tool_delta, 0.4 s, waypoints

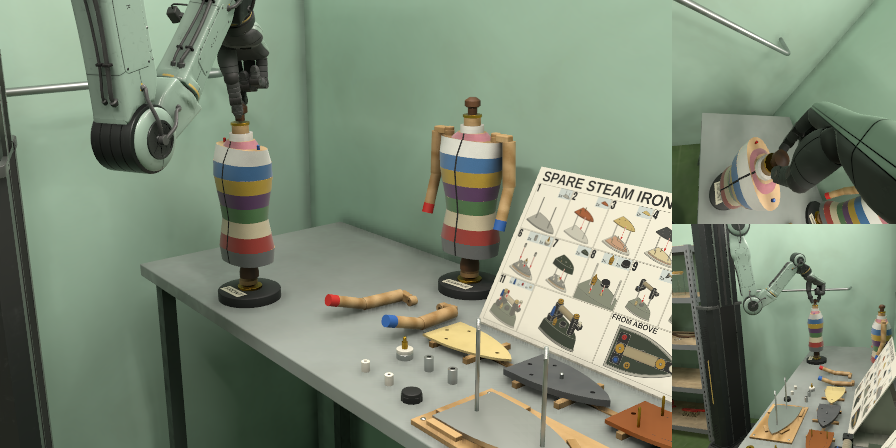R -184 221 1608, 1 100 0, 12 0 99, 13, tips 18 32 148, 21 76 150, 8 54 85, -14 50 75. Base. Camera 598, -1 27 96, 100 2 0

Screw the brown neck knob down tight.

R500500499500501500506t494496500i506504500m500500499r500500499 B499500500
